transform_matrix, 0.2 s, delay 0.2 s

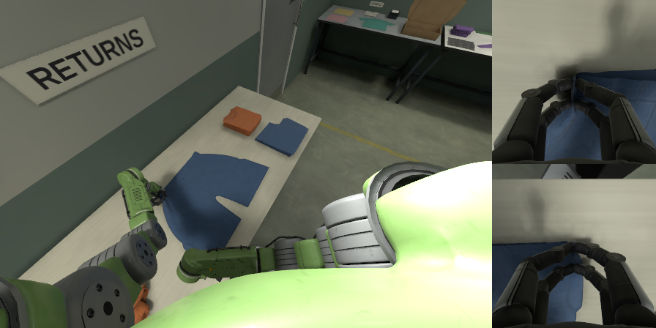R 154 138 23, 2 -2 -100, -69 72 -3, 0, tips 18 -7 143, 18 7 143, -18 4 142, -18 -5 142. L 529 357 18, 2 -3 -100, 70 -72 4, 0, tips 18 8 144, 18 -8 143, -18 -9 144, -18 6 143. Base. Head -15 58. Camera 99 -15 878, 52 -14 -85, -26 -97 0
right matrix: -0.720 -0.694 0.022 0.154 -0.694 0.720 -0.021 0.138 -0.001 -0.030 -1.000 0.023; gripper: 0.000; thumb: 0.018 -0.007 0.143; index: 0.018 0.007 0.143; middle: -0.018 0.004 0.142; ring: -0.018 -0.005 0.142
left matrix: 0.718 0.696 0.024 0.529 0.696 -0.717 -0.029 0.357 -0.003 0.038 -0.999 0.018; gripper: 0.000; thumb: 0.018 0.008 0.144; index: 0.018 -0.008 0.143; middle: -0.018 -0.009 0.144; ring: -0.018 0.006 0.143
base: 0.000 0.000 0.000
head: -0.260 1.007

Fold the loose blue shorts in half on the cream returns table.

right matrix: -0.732 -0.682 0.007 0.162 -0.682 0.731 -0.009 0.130 0.001 -0.011 -1.000 0.062; thumb: 0.018 0.015 0.129; index: 0.018 -0.028 0.118; middle: -0.018 -0.027 0.119; ring: -0.018 0.028 0.118
left matrix: 0.729 0.685 0.003 0.535 0.685 -0.729 -0.007 0.351 -0.003 0.007 -1.000 0.041; thumb: 0.018 -0.017 0.128; index: 0.018 0.028 0.118; middle: -0.018 0.028 0.118; ring: -0.018 -0.029 0.118
